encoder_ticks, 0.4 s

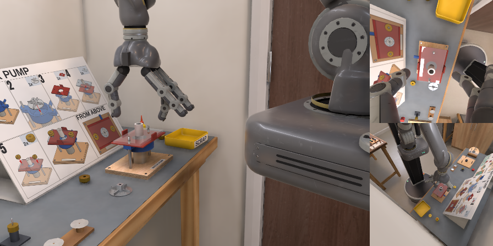R joints -1 25 5 109 -17 54 144, 568 42 968, 0 1 -100, -88 -48 0, 103, tips 0 -64 176, 30 124 157, 0 62 178, -30 125 157. Torso joints 770. Base. Camera -167 600 1192, 69 -67 -27, -70 -71 -1
2042,2332,2103,3289,1860,2658,3685,103,0,-64,176,30,124,157,0,62,178,-30,125,157,770,0,0,2048

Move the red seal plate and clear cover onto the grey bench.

2025,2338,2089,3296,1870,2643,3749,104,0,-65,176,30,125,157,0,62,178,-30,125,157,770,0,0,2048
